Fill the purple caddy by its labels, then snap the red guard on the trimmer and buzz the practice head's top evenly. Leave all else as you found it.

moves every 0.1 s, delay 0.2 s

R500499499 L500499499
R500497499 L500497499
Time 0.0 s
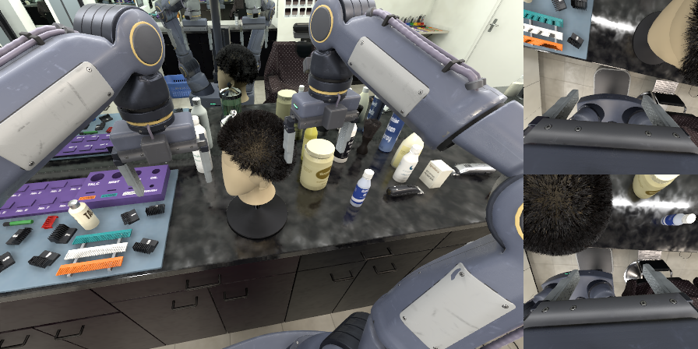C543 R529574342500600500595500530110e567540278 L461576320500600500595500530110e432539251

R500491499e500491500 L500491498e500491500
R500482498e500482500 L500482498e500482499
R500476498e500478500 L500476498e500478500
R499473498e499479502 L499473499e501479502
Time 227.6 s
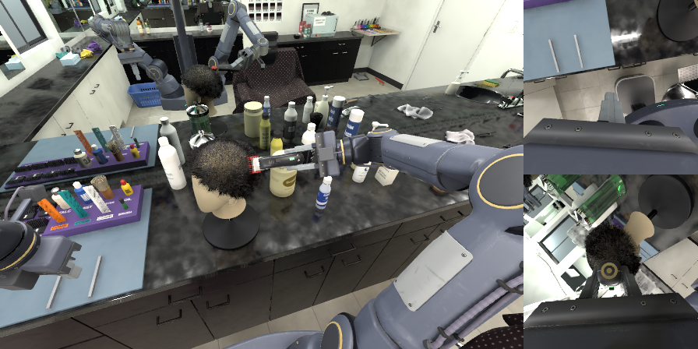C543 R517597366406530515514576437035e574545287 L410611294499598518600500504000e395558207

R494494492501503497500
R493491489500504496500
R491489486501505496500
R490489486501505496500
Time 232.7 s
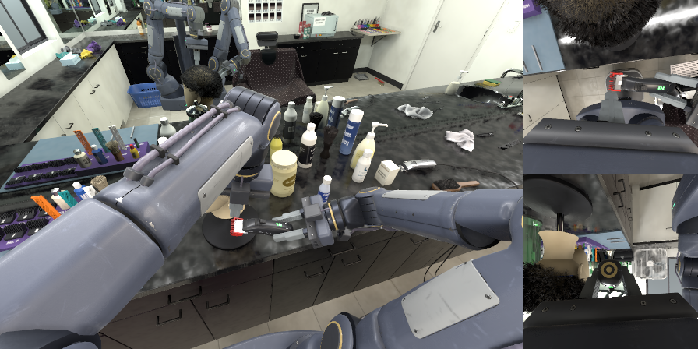C543 R508620326408540500503507400035e570540271 L488599322482598501598518506000e467540250

L503511499
hold
hold
L499499499
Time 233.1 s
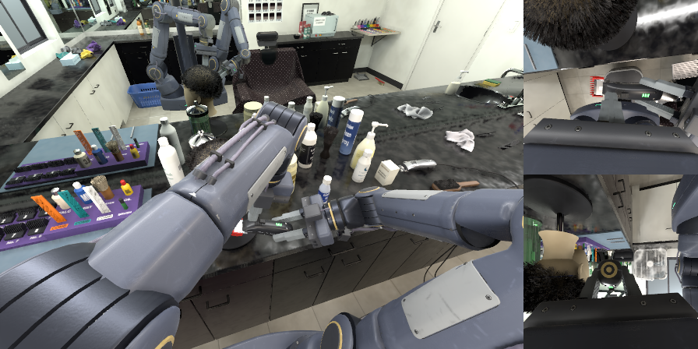C543 R508619326408540500504507400035e570540271 L495606325479598499597521506000e474543255

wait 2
R498499499 L498499498
R497499498
L498499498
hold
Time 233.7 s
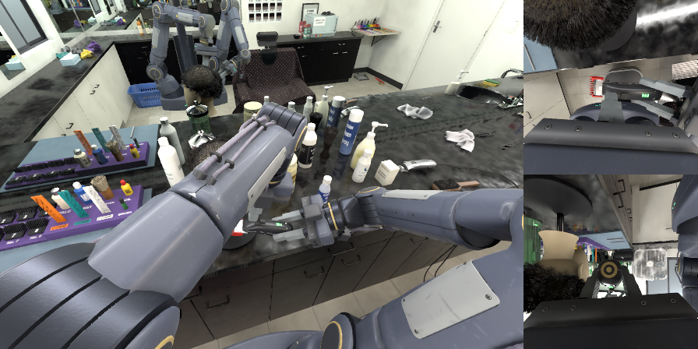C543 R508620326408540500504507400035e570540271 L495606325479598499598521506000e474543255

hold
L498505499
L498509499500501500500
L500507499
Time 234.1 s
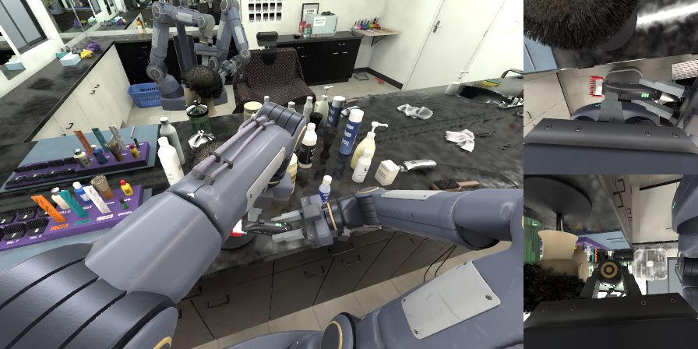C543 R508620326408540500504507400035e570540271 L495606325479598499598521506000e474543254

L502504498
L504503498
L507502498
L509502499
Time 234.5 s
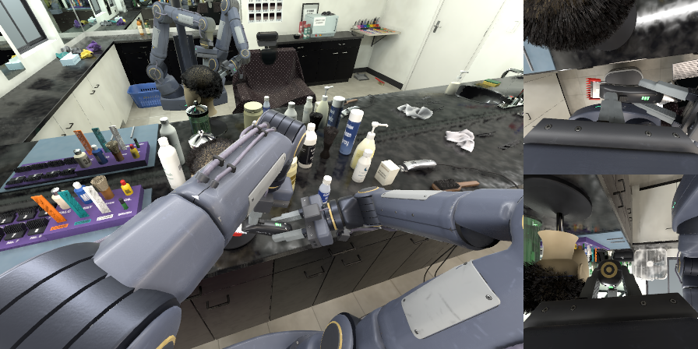C543 R508620326408540500504507400035e570540271 L496609325479598499598521505000e474543255

L510502499
hold
hold
L497495498
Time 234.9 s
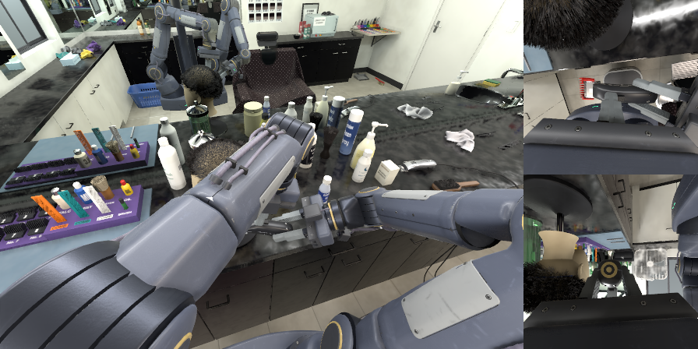C543 R508620326408540500503507400035e570540271 L499610325478598499597522505000e476544256

L494490498
L496487498
L500487499e502501499
L501492499
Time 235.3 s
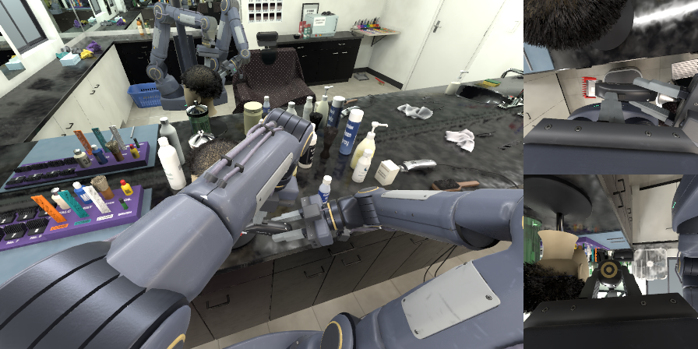C543 R508620326408540500504507400035e570540271 L498607325479598499598521505000e476544255

R500499499
hold
hold
L486487494501500499500
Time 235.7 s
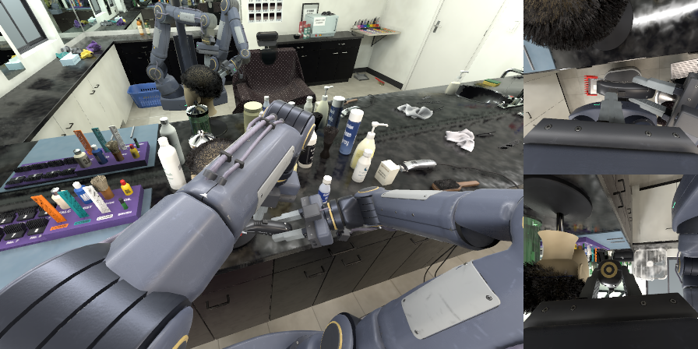C543 R508619326408540500504507400035e570540271 L498605325479598499598521505000e476544255

R501500499500498499500 L472477489501500498500
R509503499501491493500 L456482484502501497500
R520507500502483487500 L446493481504501496510
R530509504505476482500 L442501479504500496506
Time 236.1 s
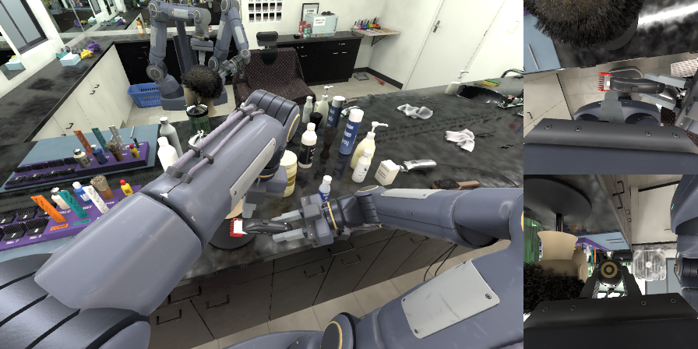C543 R508620326409542497507507401035e570540272 L490599322481598500598519505000e471541252

R538511508508470478500 L441505479504500496517
R542512513511467476500 L441508480504501496500
R543511516514466478500 L442510480503501497524
R545510519517464480500 L441511479503500497500
